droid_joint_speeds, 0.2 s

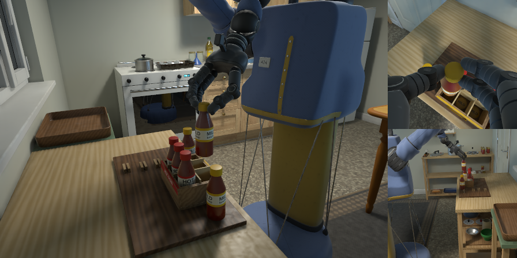R joints 129 4 -107 122 -70 -19 -75, 697 171 274, 70 16 -70, 23 -97 1, 20, tips 0 -21 177, 15 21 178, -15 21 178. Torso joints 588. Base. Camera 1108 639 443, -58 -74 -35, -78 63 -3

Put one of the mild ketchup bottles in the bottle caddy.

[-0.07, -0.06, -0.06, 0.02, -0.02, -0.10, 0.11, 0.97, 0.000, 0.000, 0.000, 0.000, 0.000, 0.000, 0.000, 0.000, 0.000, 0.001, 0.000, 0.000, 0.00]
